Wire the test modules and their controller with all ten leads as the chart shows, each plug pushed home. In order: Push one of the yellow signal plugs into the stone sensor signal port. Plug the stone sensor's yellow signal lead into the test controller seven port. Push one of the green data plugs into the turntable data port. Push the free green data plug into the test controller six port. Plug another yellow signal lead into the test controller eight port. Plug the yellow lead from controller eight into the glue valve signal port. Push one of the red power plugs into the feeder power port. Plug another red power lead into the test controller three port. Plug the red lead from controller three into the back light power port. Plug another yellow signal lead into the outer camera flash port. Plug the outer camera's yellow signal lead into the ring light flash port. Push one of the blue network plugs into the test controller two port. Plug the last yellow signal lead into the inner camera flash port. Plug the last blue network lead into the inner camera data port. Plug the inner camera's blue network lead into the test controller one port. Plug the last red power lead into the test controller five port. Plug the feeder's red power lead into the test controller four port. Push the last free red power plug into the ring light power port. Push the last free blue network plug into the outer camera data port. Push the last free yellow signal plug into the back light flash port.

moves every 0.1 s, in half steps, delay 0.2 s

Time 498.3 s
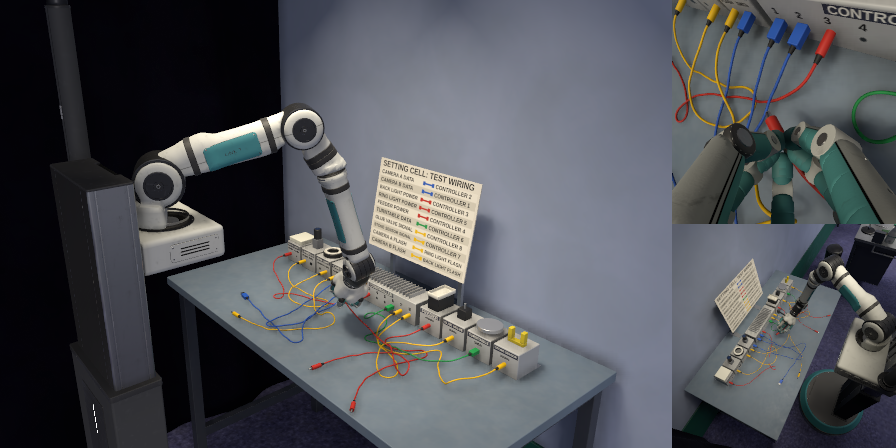C520 R508714676489572569504570428005t500490646i511496647m507508646r492508646l489496646e479574623

R520510504508558512500
R521512500510558512500
R522514498512558511500
R526516496514556511500
R531518493514556506500
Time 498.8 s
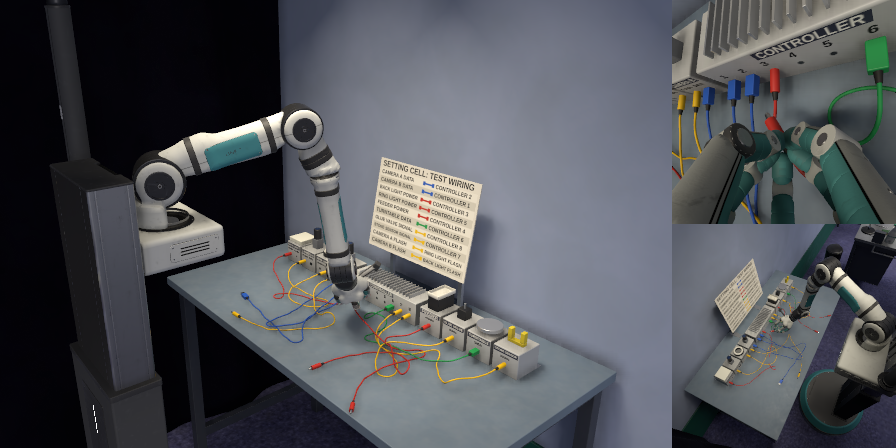C520 R515717680519568571461572443005t500490646i511496647m507508646r492508646l489496646e479576627

R536520489516556504500
R530518489513546500500
R522512491508532500500
R511506495504516499500
R503500497502506499500
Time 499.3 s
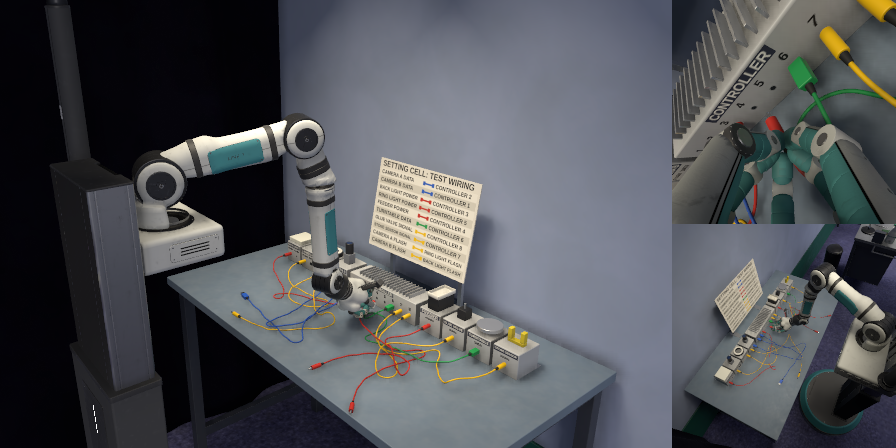C520 R524722678548561563436574478005t500490646i511496647m507508646r492509646l489496646e479583632

R499498498
hold
R500498500
R508498506506506505500
R516498510511510509500
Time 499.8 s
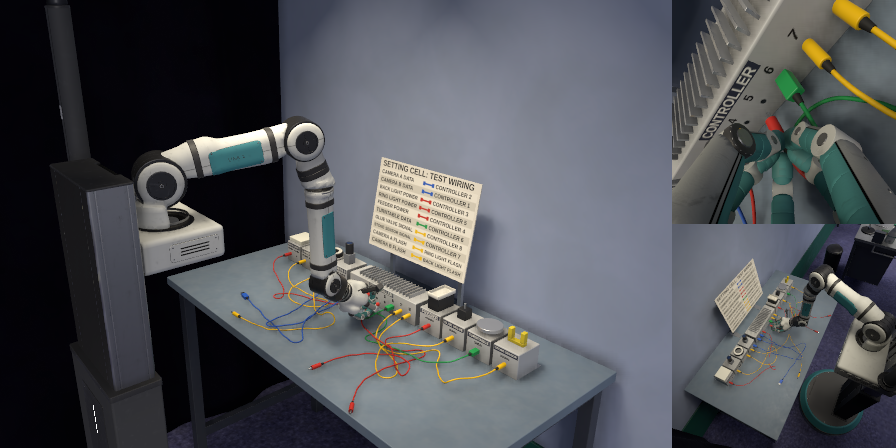C520 R526723677553560561435574484005t500490646i511496647m507508646r492509646l489496646e479584634

R516498510508508506500
R511498507
R508498506
R508496506
R505496503500500500500
